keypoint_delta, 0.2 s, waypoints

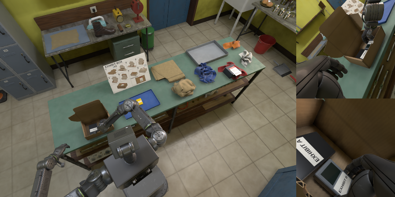R -412 1338 548, 0 100 0, -42 0 91, 43, tips 12 12 104, 18 68 105, 3 68 105, -11 68 102, -23 64 92. L -591 1154 274, 0 100 9, -4 9 -100, 61, tips 12 -3 104, 18 -77 105, 3 -76 105, -10 -77 102, -23 -79 90. Base. Camera 2177, -1 85 53, 100 1 0

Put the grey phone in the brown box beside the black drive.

R500501499501501497498501505t500499500i500502500m500502500r500501500l500501500 L500500500499500495500499504t500500500i500500500m500500500r500500500l500500500 B500500500
